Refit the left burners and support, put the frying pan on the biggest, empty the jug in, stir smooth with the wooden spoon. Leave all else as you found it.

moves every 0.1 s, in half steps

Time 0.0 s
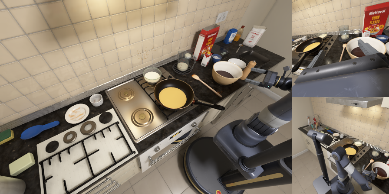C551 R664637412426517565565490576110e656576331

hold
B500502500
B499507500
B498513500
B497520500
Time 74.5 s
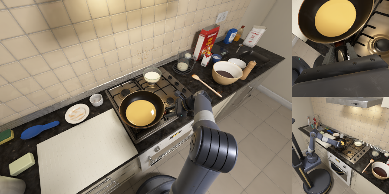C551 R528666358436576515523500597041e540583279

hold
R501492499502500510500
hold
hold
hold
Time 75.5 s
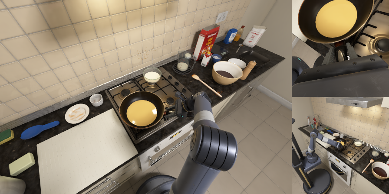C551 R529668358435575515523501597041e541584280

R499500499
R499500499
R500500497
R500500497
R500500497
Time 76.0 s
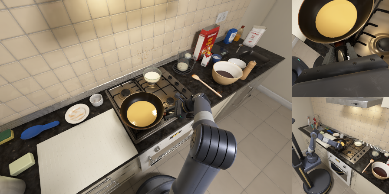C551 R529670358435575515523501597041e541584281

R500500497
R500500497
R499502499
R499502499
R500502497
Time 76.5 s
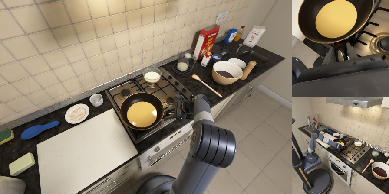C551 R528672358434574516523500597041e542585282

R500502497
R500502497
R500504497
R501494499502500507500
hold
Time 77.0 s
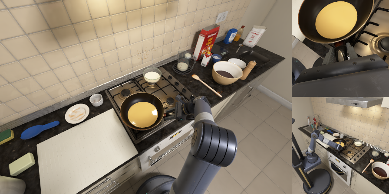C551 R529673358433572516523500597041e543586282

R499492499500500503500
hold
hold
hold
R501494499503500508500
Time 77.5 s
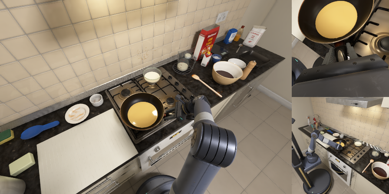C551 R529673358434573516523500597041e542585282

hold
hold
R500492497502500507500
R501494499503500508500
hold
hold
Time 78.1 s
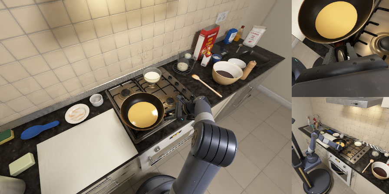C551 R529673358433572516523500597041e543586282

hold
R500492497502500507521
R499498499499500499500
hold
hold
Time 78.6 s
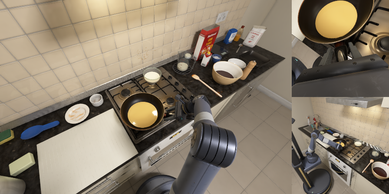C551 R529673358434574516523500597059e542585282

hold
R503488497500500497500
R507470496499500496466
R513452498
R518440501500504500500
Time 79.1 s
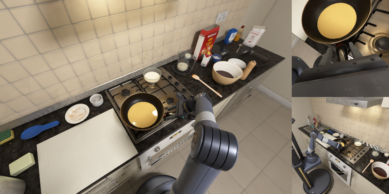C551 R531667358435574516523500597052e542584279

R511448508503512500500
R499466518506520500500
R486484531507526501500
R481494540509532503500
R477500541509536503500
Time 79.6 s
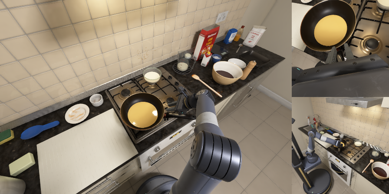C551 R530659364439572532542496590028e539581274

R477500541511536503500
R478500543511536503500
R478500543510538501500
R478498543510538501500
R479498541511536503500
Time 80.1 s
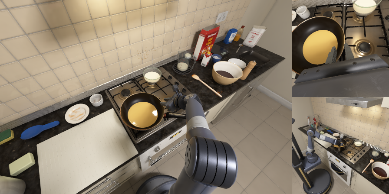C551 R523659376453567558571490570028e534580270

R479500541511536503500
R479500541511536503500
R481498540511536503500
R482500538511536503500
R482498538511534503500
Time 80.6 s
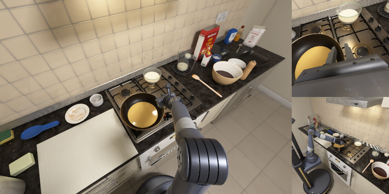C551 R518659387474559577590487541028e529580271

R482500538511534503500
R485498536513532504500
R483494531514526505500
R485492530513522504500
R486494528511526503500
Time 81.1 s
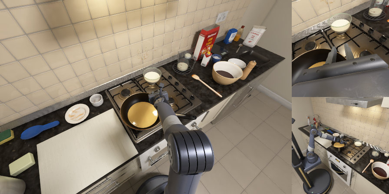C551 R513658397494548588598488513028e524582277

R488498530507530501500
R488500530501532501500
R486502531500534503500
R483502531503536503500
R482500533507538501500
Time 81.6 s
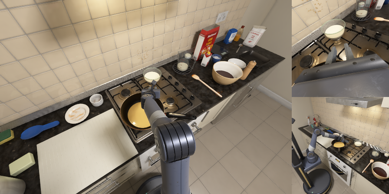C551 R509659406520545587598490482028e516587286

R484498534510538501500
R484498534510536501500
R483498531509536503500
R483498531510536504500
R483498531511534503500
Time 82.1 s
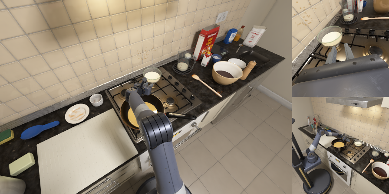C551 R504659414546540579587495452028e505598299

R485498527510532501500
R489498520507526501500
R492498511506516500500
R499496504
hold
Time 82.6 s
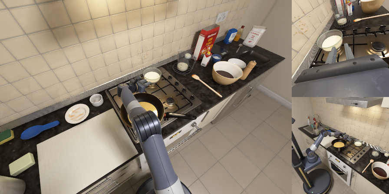C551 R501659420563536569574500433028e498609307

R503498500500500500500
hold
R501500499
hold
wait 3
R503498497
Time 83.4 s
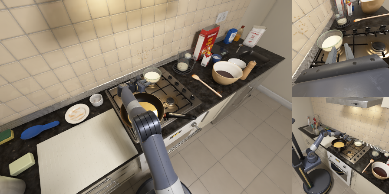C551 R501659420563536569574500433028e498609308

R504498499
R504498499
hold
hold
hold
B500495500
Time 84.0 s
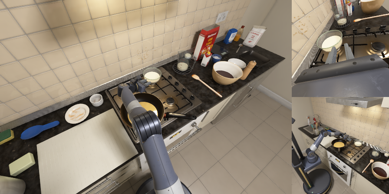C551 R501659420563536569574500433028e498609307

B500486500
B500476500
B501466500
B501457500
B501450500
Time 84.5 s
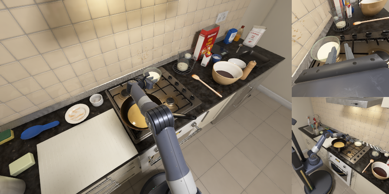C551 R516659428563536569574500433028e511609315

B501444500
B501440500
B501435501
B501432500
B501432500
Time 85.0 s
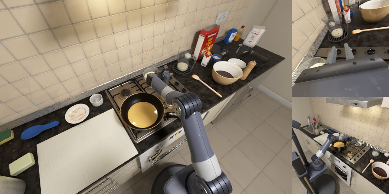C551 R547659444563536569574500433028e540609330

B501433500
B501436500
B501440500
B501444501
B501451500
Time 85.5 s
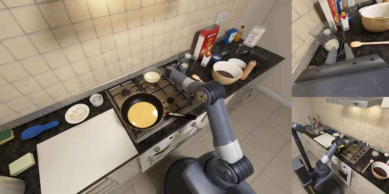C551 R576659460562536569574500433028e571609347

B501459500
B501468500
B500477500
B500487500
hold
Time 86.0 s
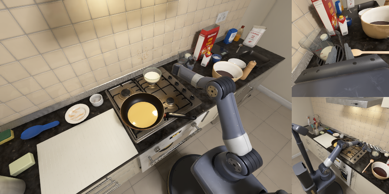C551 R588659467562536569574500433028e585609354

hold
hold
hold
hold
R514506511
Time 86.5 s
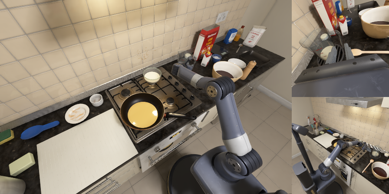C551 R587659467562536569574500433028e584609354

R527514527501500499500
R537520536
R540522536501500499500
R537518533503500500500
R531516531
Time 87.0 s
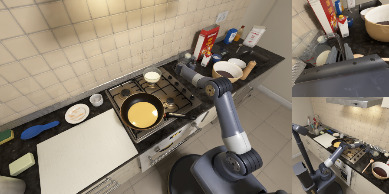C551 R597664477563535570574500433028e588615361

R530514529
R527512527
R524510524
R521510521
R513506513
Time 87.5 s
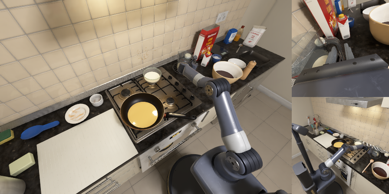C551 R603668484563535570574500433028e590621366

hold
hold
R500498497500500500472
hold
hold
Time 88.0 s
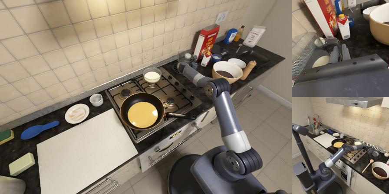C551 R603668484563535570574500433011e591622367

hold
hold
hold
hold
hold
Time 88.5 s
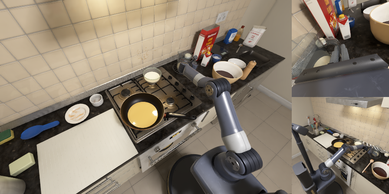C551 R603667484562534570574502433010e591621366

R503486497
R501468493
R496444487500500497500
R488424480503496500500
R477416466503490503500
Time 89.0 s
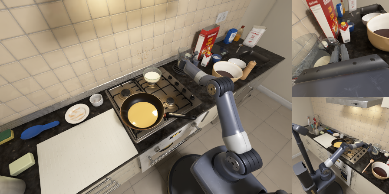C551 R601655481562534571576499435009e591616363

R465416450503484503500
R453430434503478503500
R444450423501472504500
R440468416500468503500
R437480410501468501500
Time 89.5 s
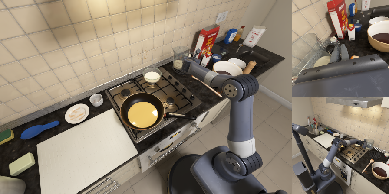C551 R587641461541534584590500456009e593594341

R432486409500466503500
R434488410500466503500
R435486409500466503500
R435486409500466503500
R434486407501466504500
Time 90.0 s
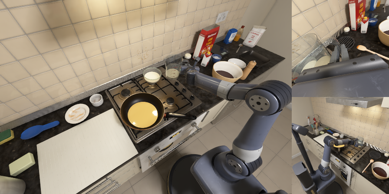C551 R568638436512534593599501487009e599581318

R434486410501466504500
R434486410500466503500
R435486409500466503500
R435486409500466503500
R437486413500466503500
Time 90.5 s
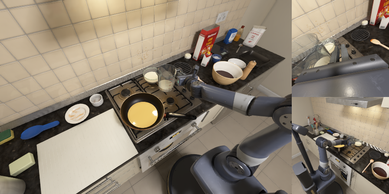C551 R551635411481534592598501520009e607576300

R444486423500470503500
R455488437500476503500
R467492454500482503500
R477494469499488501500
R489496486
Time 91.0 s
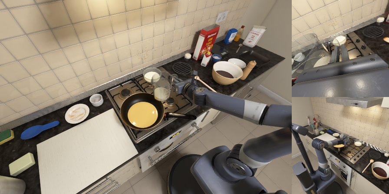C551 R541633397465534587593501537009e613575292

hold
hold
hold
hold
R501498501499500504500
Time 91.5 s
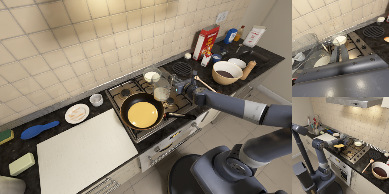C551 R541633397465534587593502537009e613575292

hold
hold
hold
R500498500501498496500
R499498501504496490500
